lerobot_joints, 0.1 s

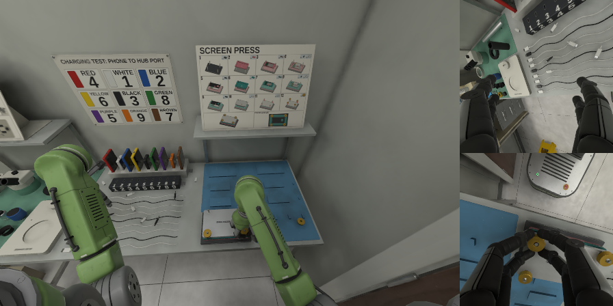R joints -27 -37 89 61 58 -146 -27, 393 -40 73, 1 0 -100, -38 93 -1, 3, tips 18 -10 146, 18 9 146, -18 10 146, -18 -10 146. L joints 33 -28 93 65 115 132 162, 417 505 223, 19 47 -86, -26 -82 -50, 126, tips 18 74 147, 18 -74 146, -18 -74 146, -18 74 147. Torso joints 668. Base. Camera 115 4 721, 74 3 -67, 4 -100 0
{"right_j1.pos": -26.9, "right_j2.pos": -37.4, "right_j3.pos": 88.8, "right_j4.pos": 60.8, "right_j5.pos": 58.3, "right_j6.pos": -146.1, "right_j7.pos": -26.7, "right_grip.pos": 3, "right_thumb_x.pos": 18.4, "right_thumb_y.pos": -9.9, "right_thumb_z.pos": 146.0, "right_index_x.pos": 18.4, "right_index_y.pos": 9.3, "right_index_z.pos": 145.9, "right_middle_x.pos": -18.4, "right_middle_y.pos": 9.7, "right_middle_z.pos": 146.4, "right_ring_x.pos": -18.4, "right_ring_y.pos": -10.3, "right_ring_z.pos": 146.0, "left_j1.pos": 33.4, "left_j2.pos": -27.7, "left_j3.pos": 93.3, "left_j4.pos": 65.3, "left_j5.pos": 114.9, "left_j6.pos": 131.5, "left_j7.pos": 162.4, "left_grip.pos": 100, "left_thumb_x.pos": 18.4, "left_thumb_y.pos": 74.1, "left_thumb_z.pos": 146.6, "left_index_x.pos": 18.4, "left_index_y.pos": -73.9, "left_index_z.pos": 146.4, "left_middle_x.pos": -18.4, "left_middle_y.pos": -74.3, "left_middle_z.pos": 146.5, "left_ring_x.pos": -18.4, "left_ring_y.pos": 74.0, "left_ring_z.pos": 146.6, "t1.pos": 668.0, "forward.pos": 0.0, "left.pos": 0.0, "turn_left.pos": 0.0}

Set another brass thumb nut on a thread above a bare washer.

{"right_j1.pos": -26.9, "right_j2.pos": -37.4, "right_j3.pos": 89.2, "right_j4.pos": 60.0, "right_j5.pos": 58.1, "right_j6.pos": -146.0, "right_j7.pos": 3.6, "right_grip.pos": 2, "right_thumb_x.pos": 17.8, "right_thumb_y.pos": -9.7, "right_thumb_z.pos": 146.0, "right_index_x.pos": 18.4, "right_index_y.pos": 8.3, "right_index_z.pos": 145.9, "right_middle_x.pos": -18.4, "right_middle_y.pos": 8.1, "right_middle_z.pos": 146.0, "right_ring_x.pos": -18.4, "right_ring_y.pos": -10.5, "right_ring_z.pos": 146.0, "left_j1.pos": 33.3, "left_j2.pos": -27.7, "left_j3.pos": 93.4, "left_j4.pos": 65.2, "left_j5.pos": 114.8, "left_j6.pos": 131.7, "left_j7.pos": 162.3, "left_grip.pos": 100, "left_thumb_x.pos": 18.4, "left_thumb_y.pos": 74.0, "left_thumb_z.pos": 146.6, "left_index_x.pos": 18.4, "left_index_y.pos": -73.7, "left_index_z.pos": 146.5, "left_middle_x.pos": -18.4, "left_middle_y.pos": -74.1, "left_middle_z.pos": 146.5, "left_ring_x.pos": -18.4, "left_ring_y.pos": 74.1, "left_ring_z.pos": 146.5, "t1.pos": 667.0, "forward.pos": -0.1, "left.pos": 0.0, "turn_left.pos": 0.0}
